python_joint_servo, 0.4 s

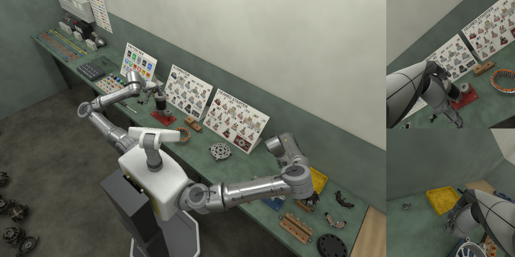R joints 108 71 -119 94 -106 67 -69, 659 -397 153, 9 5 -99, 50 -87 0, 8, tips 16 34 134, 17 67 135, 7 49 68, -11 46 60. L joints -10 85 43 138 87 -89 42, 431 457 305, 0 0 -100, -100 0 0, 104, tips 9 10 133, 25 -112 135, 6 -113 135, -11 -113 131. Torso joints 704. Base. Camera -216 -444 1254, 50 43 -76, 67 -75 2
right.servo_j([1.893, 1.232, -2.079, 1.638, -1.844, 1.174, -1.213])
right.gripper.move(0.008)
right.move_thumb(0.016, 0.034, 0.134)
right.move_index(0.017, 0.067, 0.135)
right.move_middle(0.007, 0.049, 0.068)
right.move_ring(-0.011, 0.046, 0.060)
left.servo_j([-0.170, 1.485, 0.757, 2.408, 1.512, -1.553, 0.740])
left.gripper.move(0.104)
left.move_thumb(0.009, 0.010, 0.133)
left.move_index(0.025, -0.112, 0.135)
left.move_middle(0.006, -0.113, 0.135)
left.move_ring(-0.011, -0.113, 0.131)
torso.move(0.704)
base.move(0.000, 0.000, 0.000)

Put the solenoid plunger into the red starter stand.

right.servo_j([1.986, 1.254, -2.025, 1.773, -1.829, 1.142, -1.380])
right.gripper.move(0.000)
right.move_thumb(0.017, 0.048, 0.130)
right.move_index(0.019, 0.053, 0.131)
right.move_ring(-0.011, 0.045, 0.061)
left.servo_j([-0.170, 1.485, 0.757, 2.408, 1.511, -1.552, 0.740])
